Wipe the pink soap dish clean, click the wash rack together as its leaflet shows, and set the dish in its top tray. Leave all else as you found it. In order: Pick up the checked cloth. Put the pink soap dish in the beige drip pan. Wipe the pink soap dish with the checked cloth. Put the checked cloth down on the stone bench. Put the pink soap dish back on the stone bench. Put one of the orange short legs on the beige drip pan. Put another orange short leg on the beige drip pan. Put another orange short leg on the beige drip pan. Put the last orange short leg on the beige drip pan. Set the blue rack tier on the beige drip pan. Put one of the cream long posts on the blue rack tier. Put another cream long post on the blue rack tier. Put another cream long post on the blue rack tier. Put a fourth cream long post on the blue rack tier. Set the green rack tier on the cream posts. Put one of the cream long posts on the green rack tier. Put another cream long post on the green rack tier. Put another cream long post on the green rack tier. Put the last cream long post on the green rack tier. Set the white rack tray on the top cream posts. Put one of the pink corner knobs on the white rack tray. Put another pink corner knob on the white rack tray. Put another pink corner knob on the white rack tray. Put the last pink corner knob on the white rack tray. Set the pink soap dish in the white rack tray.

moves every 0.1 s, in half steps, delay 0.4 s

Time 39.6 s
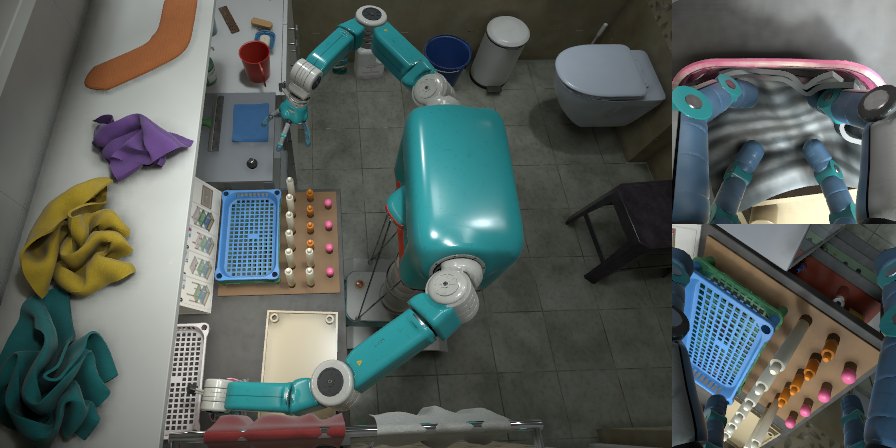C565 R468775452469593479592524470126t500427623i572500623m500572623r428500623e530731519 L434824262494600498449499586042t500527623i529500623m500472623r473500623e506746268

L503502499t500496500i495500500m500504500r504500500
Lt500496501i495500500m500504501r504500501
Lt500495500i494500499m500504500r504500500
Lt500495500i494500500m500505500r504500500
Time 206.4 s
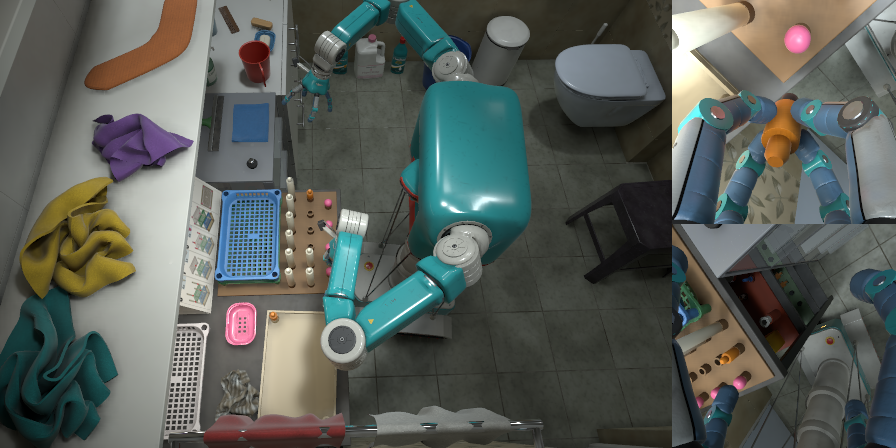C565 R484774479467593481593536513126t500425622i558500623m500577621r442500623e550728541 L508794350488598487495512599017t500516622i516500622m500485622r485500622e512735285

L489540429500484500500
L492528448500488500500i490501495m501509496r509501496
L495514472
L499502492500498500500
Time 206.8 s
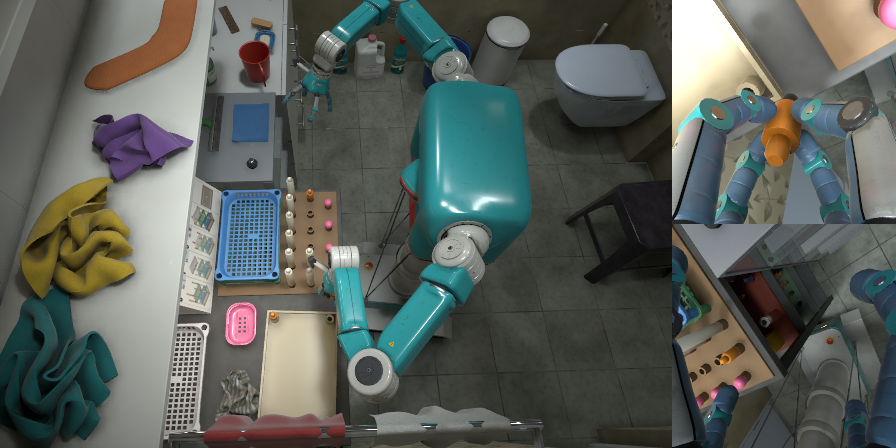C565 R484774479467593481593536513126t500425622i558500623m500577621r442500623e550728541 L505804334491599486481512597017t500516623i516500623m500485622r485500622e527735271

Li490501495m501509496r509501496
Li490501495m501509496r509501496
Li490501495m501509496r509501495
Li490501495m501509496r509501495
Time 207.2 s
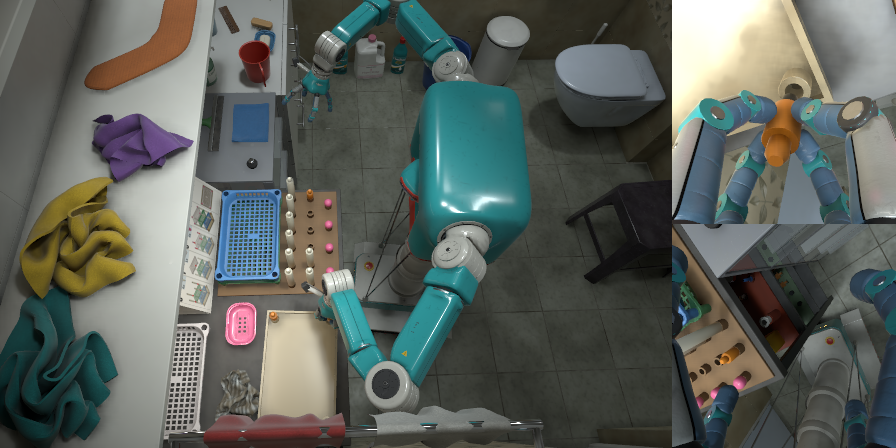C565 R484774479467593481592536513126t500425622i558500623m500577621r442500623e550728541 L503813319492599485470512595017t500516623i516500623m500485622r485500622e534734265

Li490501495m501509496r509501495
L502498501i490502495m501509496r509501496
Li490502495m501508496r509502496
Lt500492496i490502495m501508496r509502496
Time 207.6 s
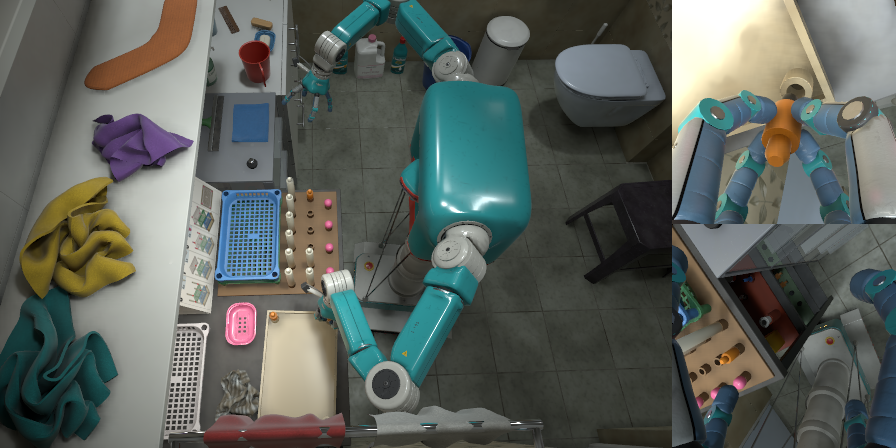C565 R484774479467593481592536513126t500425622i558500623m500577621r442500623e550728541 L503813319493599485470512595017t500516623i516500622m500485622r485500622e534734265

Li490502495m501508496r509502496
Li490502495m501508496r509502496
L500500500i490502495m501508496r509502496
L500504503502500501500i490502495m501508496r509502496
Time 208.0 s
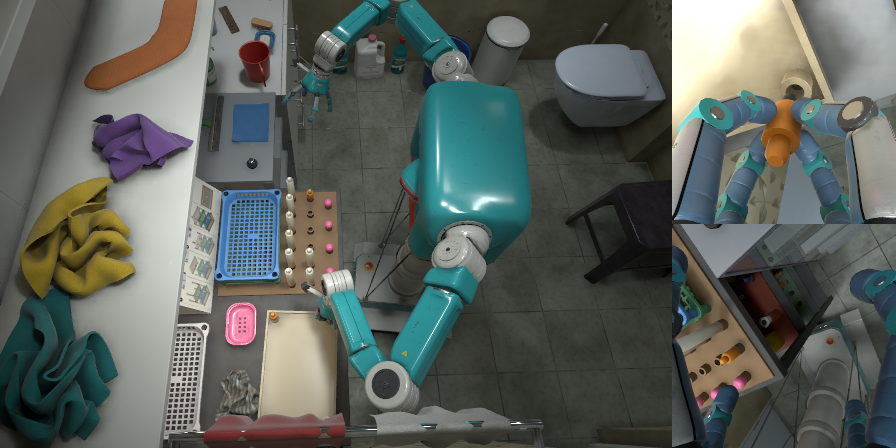C565 R484774479467593481592536513126t500425622i558500623m500577621r442500623e550728541 L503813319493599485470512595017t500516623i516500622m500485622r485500622e534734265

L500512503i490502495m501508496r509502496
L502518501i490502495m501508496r509502496
L502520501i490502495m501508496r509502496
L500520500i490502496m501508497r509502496
L500520500i490502496m501508497r509502496
L500520500i490502495m501508496r509502496
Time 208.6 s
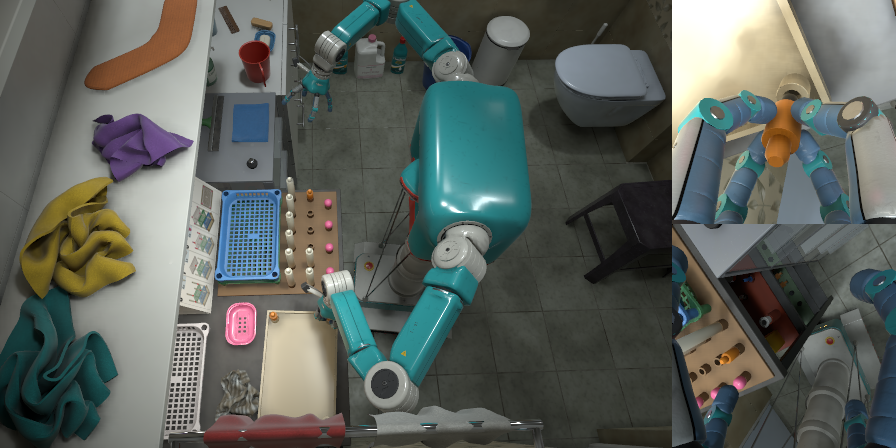C565 R484774479467593481592536513126t500425622i558500623m500577621r442500623e550728541 L502815320492599486470511595017t500516623i515500622m500485622r485500622e534735266

L503518500i489502495m501509496r509502496
L502518497t500491496i488502494m501511495r510502495
L502518497i486502493m502513494r512502494
Li485500492m500514493r513500494
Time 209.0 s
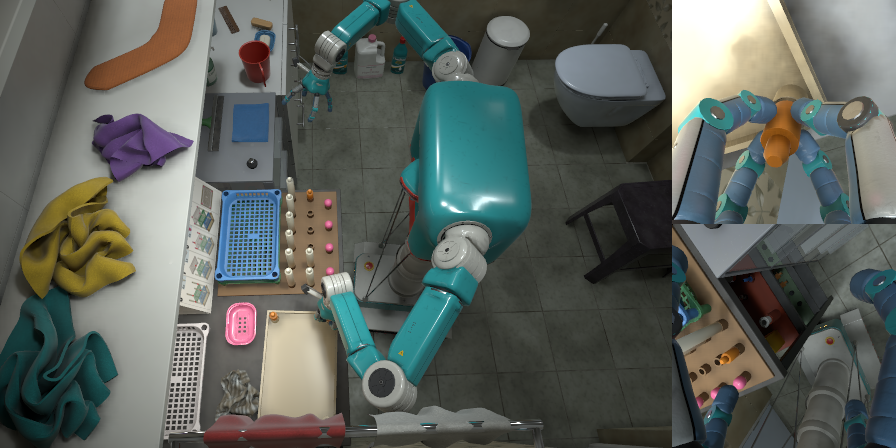C565 R484774479467593481592536513126t500425622i558500623m500577621r442500623e550728541 L502819320492599486470511595017t500515622i516500622m500485622r485500621e533738266

L502510497t500491496
L502500497
L502498497
L502498497
hold
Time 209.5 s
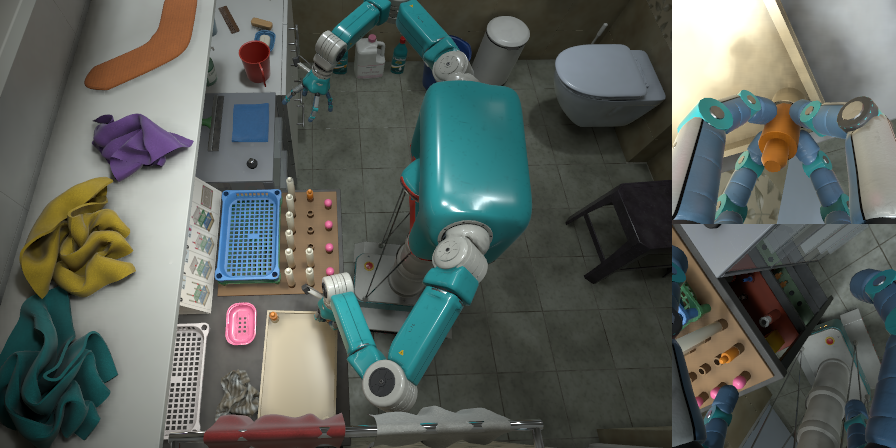C565 R484774479467593481592536513126t500425622i558500623m500577621r442500623e550728541 L502820320491599486470511595016t500514622i515500622m500484621r486500620e533739266

hold
L511498505
L518496515
L529498528
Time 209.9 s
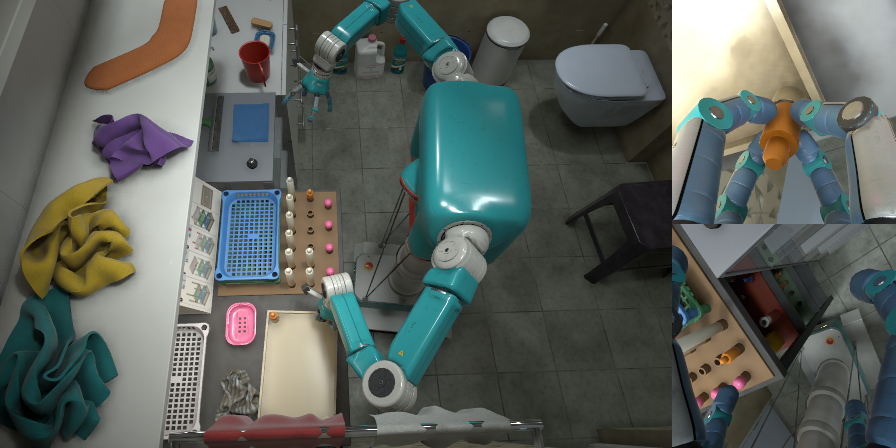C565 R484774479467593481593536513126t500425622i558500623m500577621r442500623e550728541 L502820320492599486470511595017t500515622i515500622m500485621r486500621e533739266

L538496539
L538496539
L531498532
L521498522
hold
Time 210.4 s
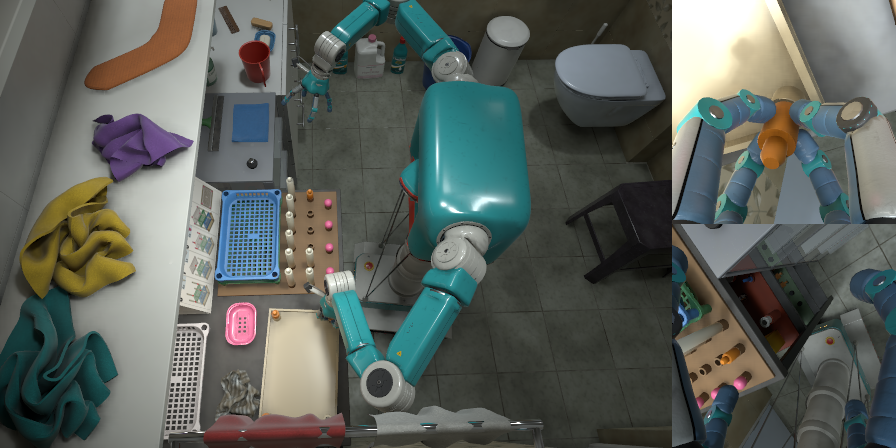C565 R483774479467593482593535514126t500425622i558500623m500577621r442500623e550728541 L504820322492599485470512595017t500514622i516500622m500484622r486500621e533740267

hold
hold
L507496505t500495498i491500496m500508497r506500497
Lt500499500i499500500m500501500r501500500
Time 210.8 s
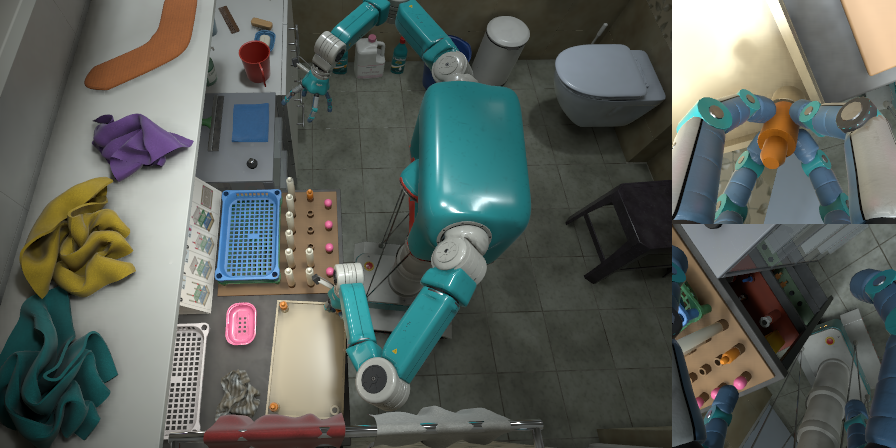C565 R483774479467593482593535513126t500425622i558500623m500577621r442500623e550728541 L510820328492599486470511595017t500514622i516500622m500484622r486500621e531743269

L507496505t500501500i501500500m500499500r499500500
Lt500503500i502500500m500497500r497500500
L505496503t500504499i503500499m500497499r496500500
Lt500509500i507500499m500492500r491500501
Lt500514500i513500499m500488500r486500501
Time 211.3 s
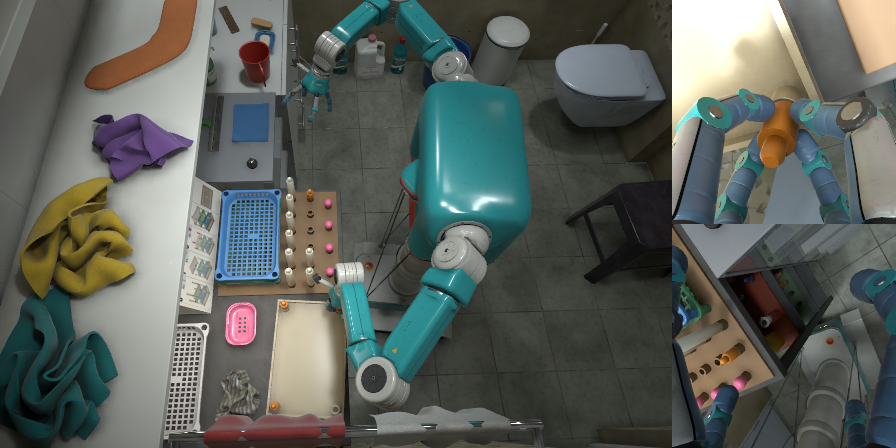C565 R484774479467593482593535513126t500425622i558500623m500577621r442500623e550728541 L510820328492599486470511595019t500515623i518500623m500483623r486500621e531743269

Lt500512501r487500501
Li507500501r491500501
L500496500i502500501m500496501
L500472500
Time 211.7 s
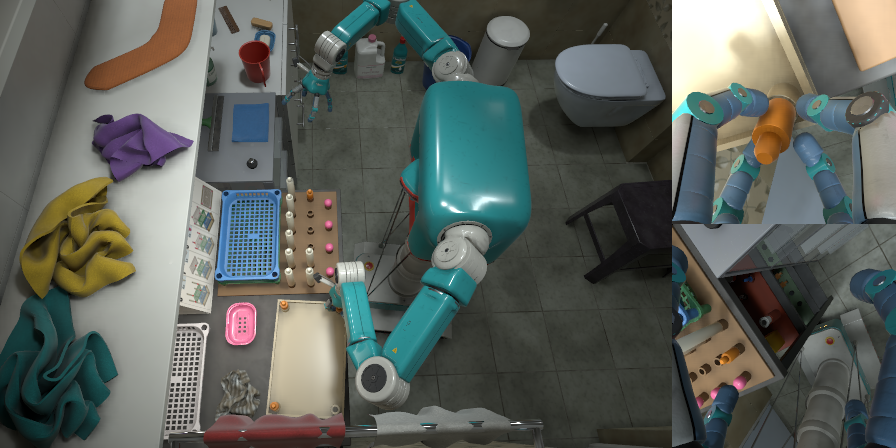C565 R484774479467593481593536513126t500425622i558500623m500577621r442500623e550728541 L511819329492599486470511595031t500522622i523500623m500478622r480500622e531744269

L503444500i499500500
L503432500r499500500
L503436500
L501456498
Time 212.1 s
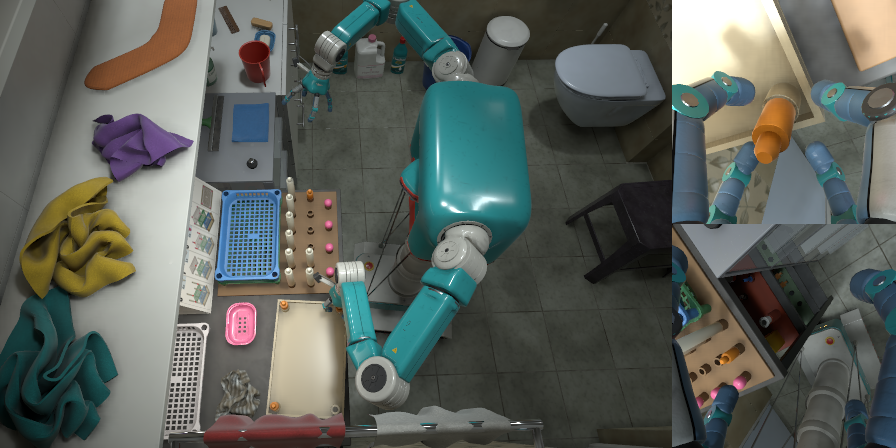C565 R484774479467593481593536513126t500425622i558500623m500577621r442500623e550728541 L510819329492599486470511595049t500531623i533500623m500469623r469500623e530743269

hold
L500496500
hold
hold
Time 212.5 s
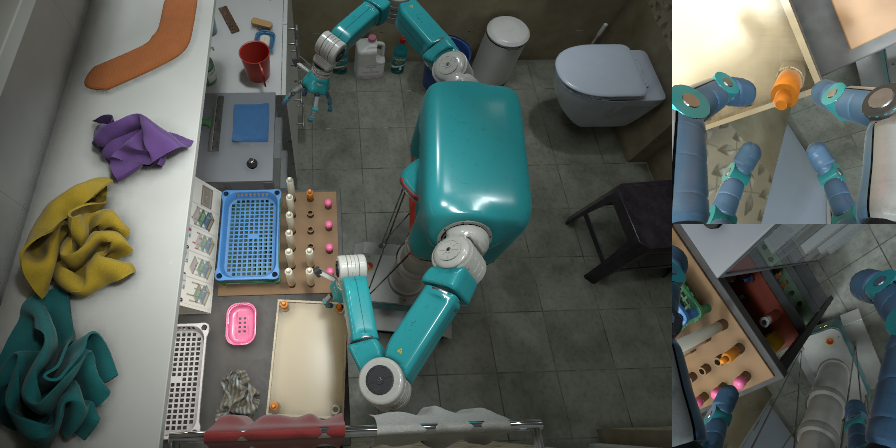C565 R484774479467593481592536513126t500425622i558500623m500577621r442500623e550728541 L510805329492599486470511595050t500532623i532500623m500468623r469500623e531736268

B494500500
B482500500
B468500500
L511494498 B456500501
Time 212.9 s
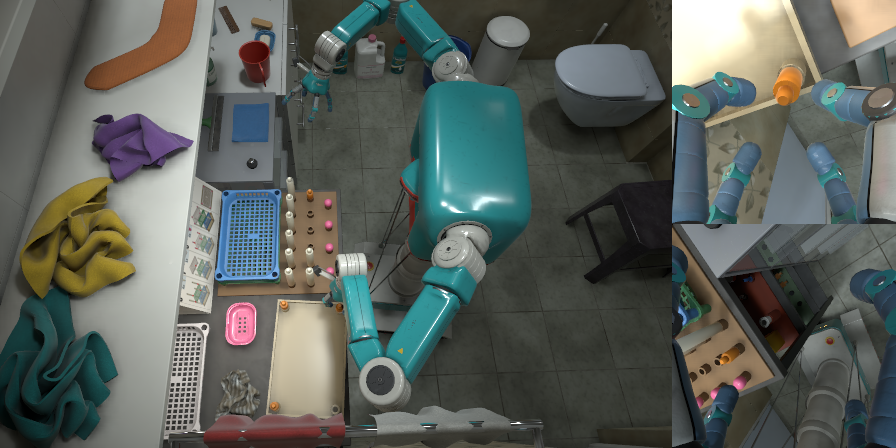C565 R484774479467593481593536513126t500425622i558500623m500577621r442500623e550728541 L510804329492599486470511595050t500532623i532500623m500468623r468500623e531735268

B448500501
B444500501
B444500501
B448500501
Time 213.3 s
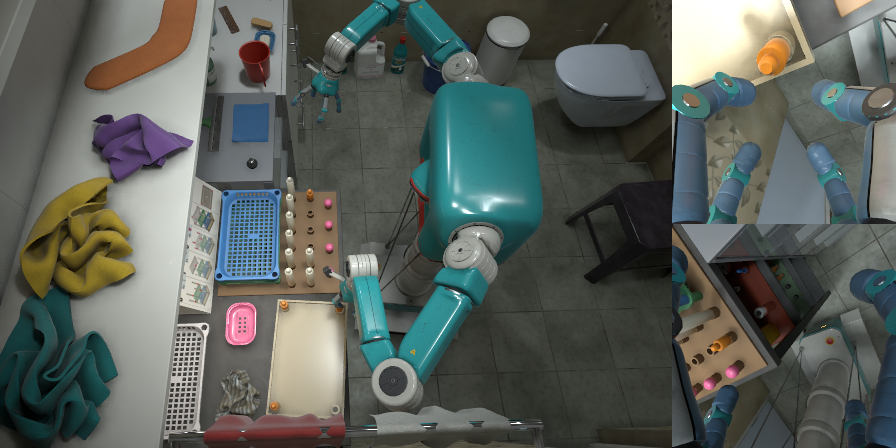C565 R494775478467593482593535513126t500425622i558500623m500577621r442500623e559728540 L520805328493599486470511595050t500532623i532500623m500468623r468500623e538735267

B457500501
B469500501
B484500501
hold
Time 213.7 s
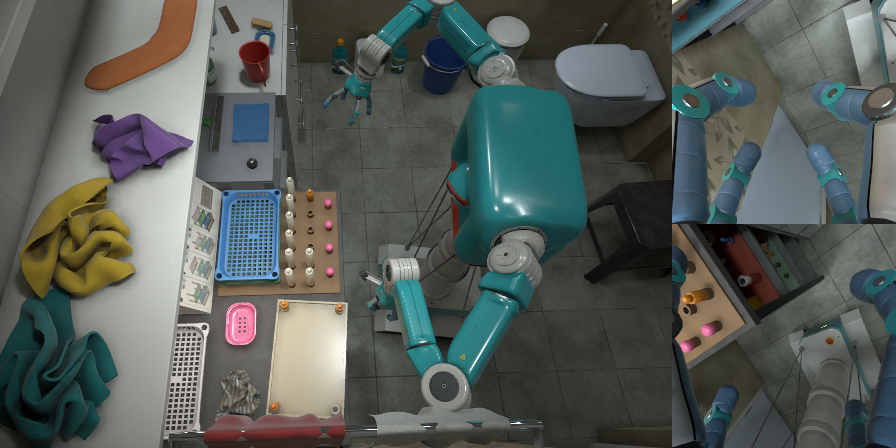C565 R518774476467593482593536513126t500425622i558500623m500577621r442500623e582728538 L544804326492599486470511595050t500532623i532500623m500468623r468500623e562735265

hold
hold
hold
hold
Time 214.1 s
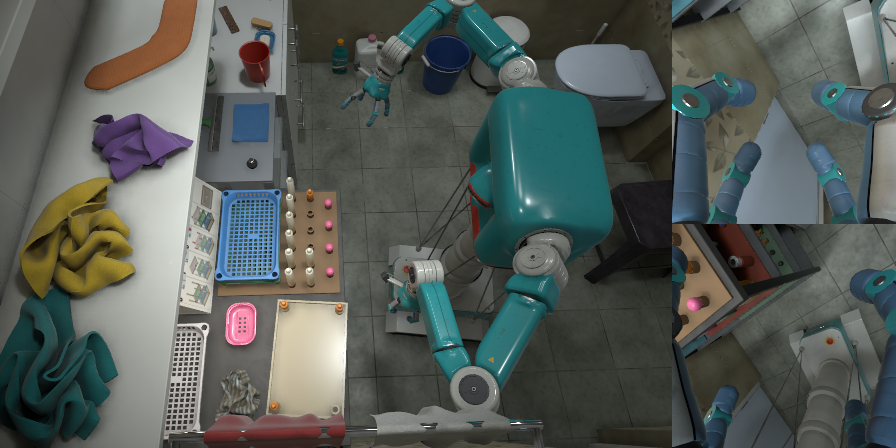C565 R529774475467592482592536513126t500425622i558500623m500577621r442500623e595728537 L555804324492599486470511595050t500532623i532500623m500468623r468500623e575735263

hold
hold
hold
hold
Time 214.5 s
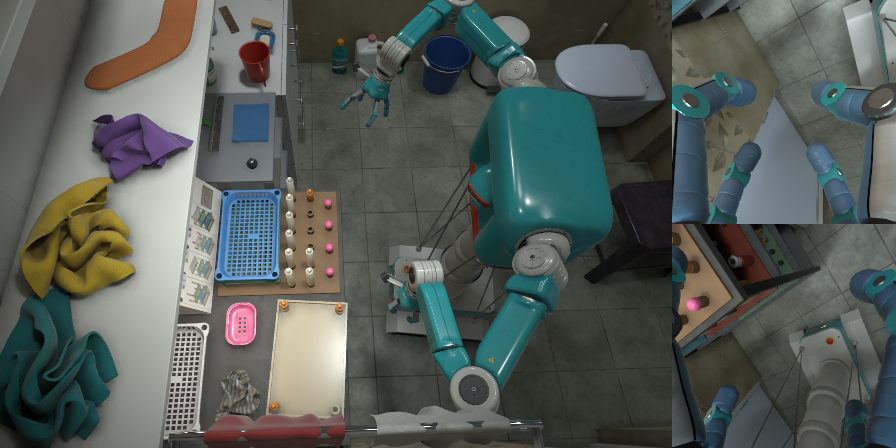C565 R529774475467593481592536513126t500425622i558500623m500577621r442500623e595728537 L556804324492599486470511595050t500532623i532500623m500468623r468500623e576735263

B502500500
B511500500
B523500500
B527500499
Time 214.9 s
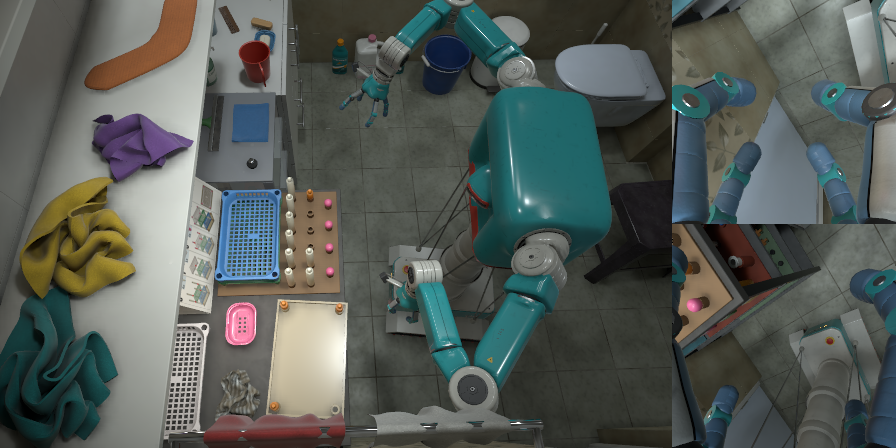C565 R528774475467593481593536513126t500425622i558500623m500577621r442500623e595728537 L555804324492599486470511595050t500532623i532500623m500468623r468500623e576735263

B520500499
hold
hold
hold
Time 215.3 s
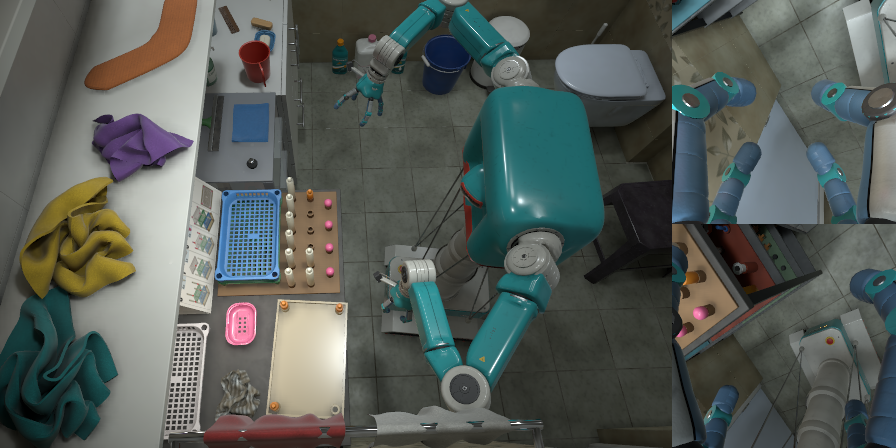C565 R522774475467593481592536514126t500425622i558500623m500577621r442500623e590728537 L549804325492599486470511595050t500532623i532500623m500468623r468500623e570735264

hold
hold
hold
hold
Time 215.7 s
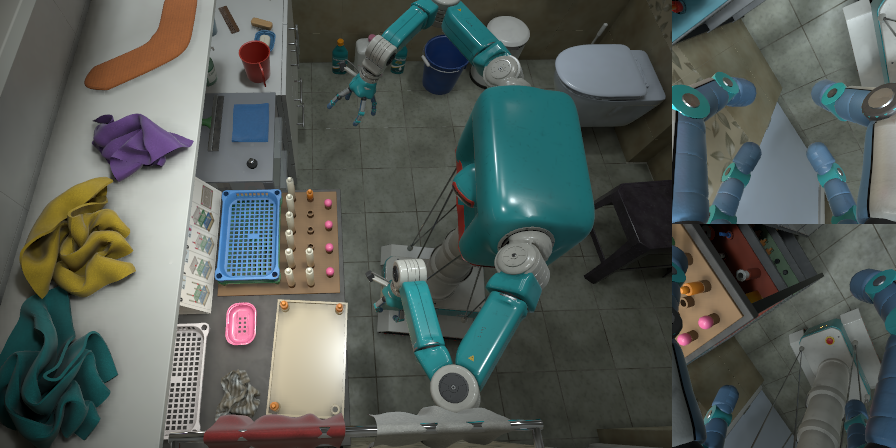C565 R519774475467592481592536514126t500425622i558500623m500577621r442500623e585728538 L546804325492599486470511595050t500532623i532500623m500468623r468500623e566735264

hold
hold
hold
L488498524502498501500t500501500r499500500 B500500500
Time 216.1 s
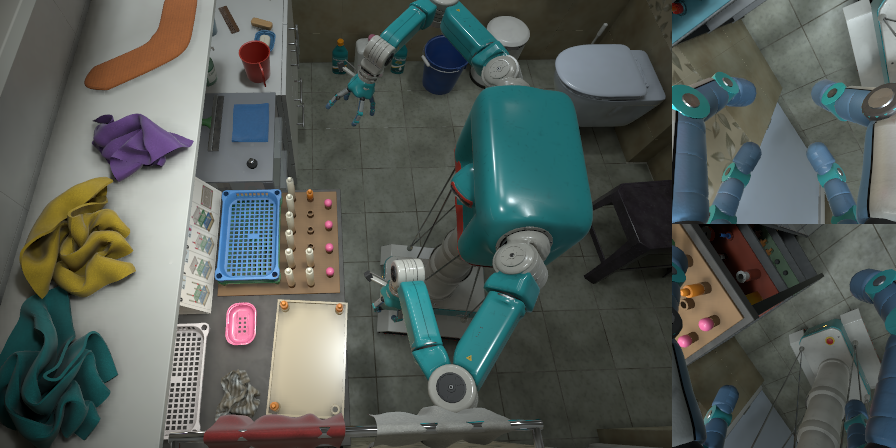C565 R518774476467593481592536514126t500425622i558500623m500577621r442500623e585728538 L545804325492599486470511595050t500532623i532500623m500468623r468500623e565735264

L473498549504496505500
L458498571505496506500
L451500580507494507500
L449500586507494507500
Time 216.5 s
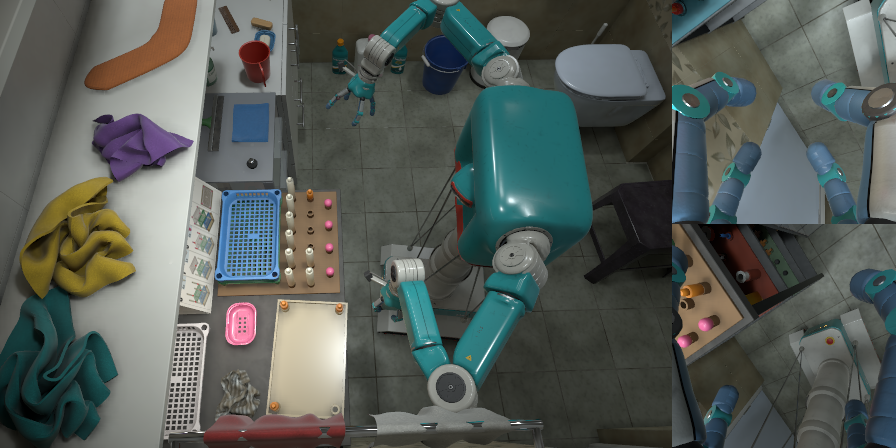C565 R518774476467593481593535513126t500425622i558500623m500577621r442500623e585728538 L545804325492599486470511595050t500532623i532500623m500468623r468500623e565735264

L450500585507494507500
L448498588507494507500
L448498588507494507500
L449500586507494507500
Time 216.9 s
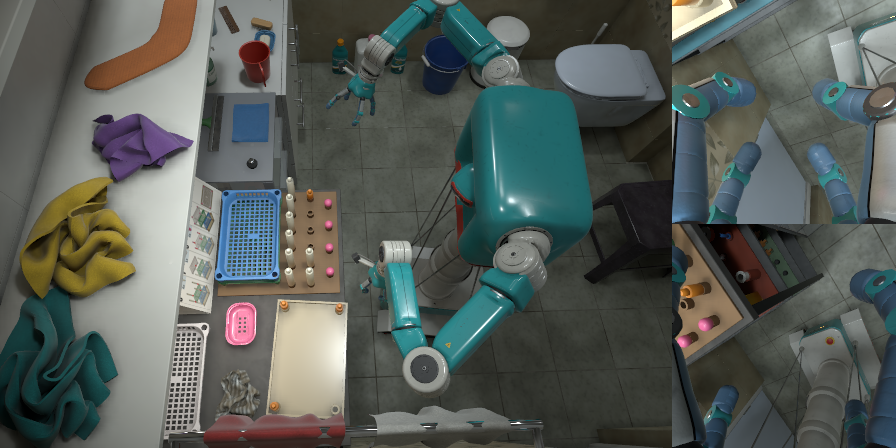C565 R518774476467593482593536513126t500425622i558500623m500577621r442500623e585728538 L535805342488599490466505594051t500532623i532500623m500468623r468500623e554742274

L450500585509494509500
L450500585509496509500
R501498498 L449498586509494509500
L449498586507494507500
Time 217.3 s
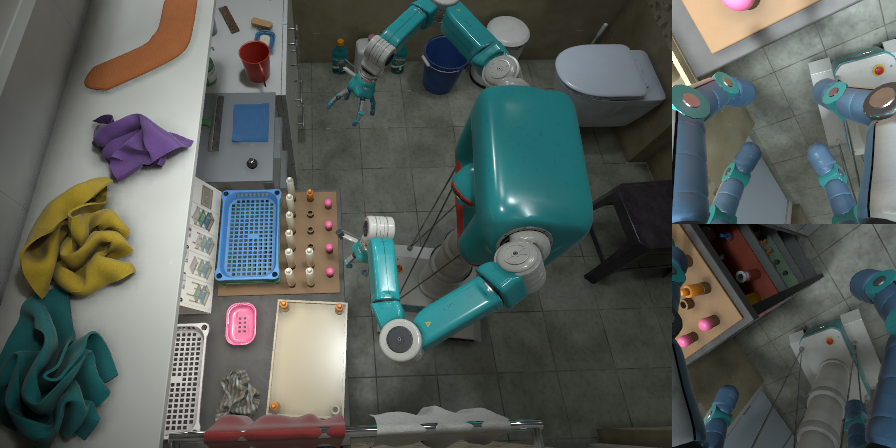C565 R518774476467593482593536513126t500425622i558500623m500577621r442500623e585728538 L523805361484599494461499592051t500532623i532500623m500468623r467500623e543748291

L448500588507494507500
L449500586509494509500
L450500585509494509500
L448498588507494507500
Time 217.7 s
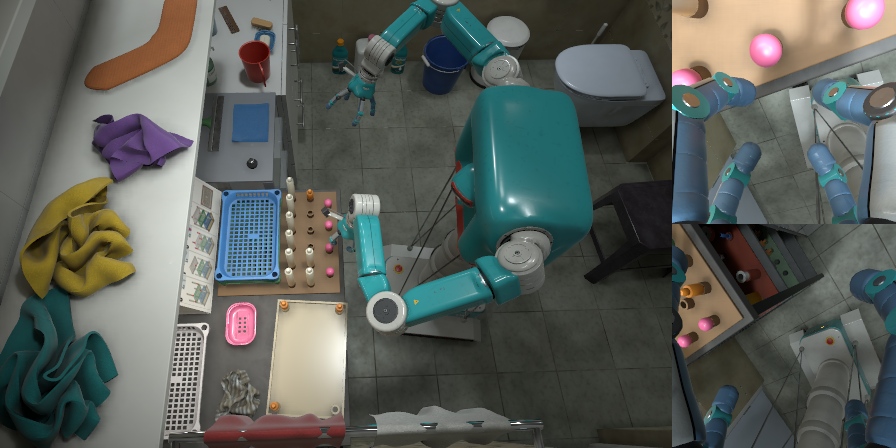C565 R518774476467593481592536513126t500425622i558500623m500577621r442500623e585728538 L511806380479598499457492590051t500532623i532500623m500468623r467500623e537751307

L449498586507496507500
L449500586509496509500
L451500583509494509500
L461498570507494507500
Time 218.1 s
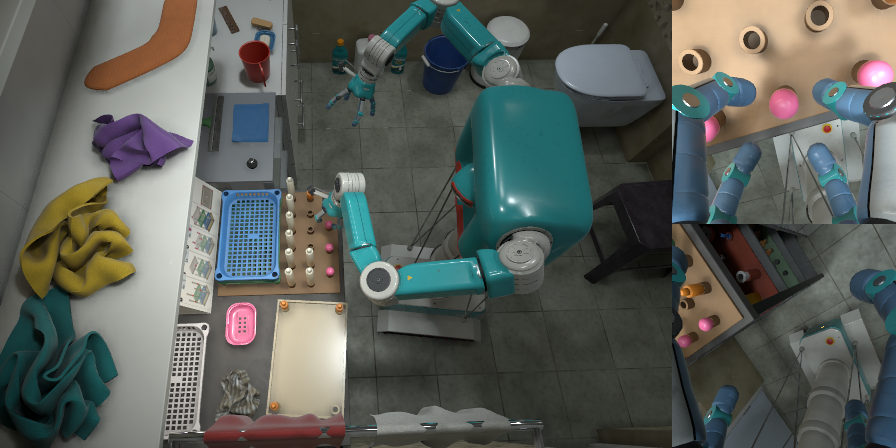C565 R518774476467593482592536513126t500425622i558500623m500577621r442500623e585728538 L499807399474596503454485587051t500532623i532500623m500468623r467500623e533751326

L470498553
L483498527502498504500
hold
hold
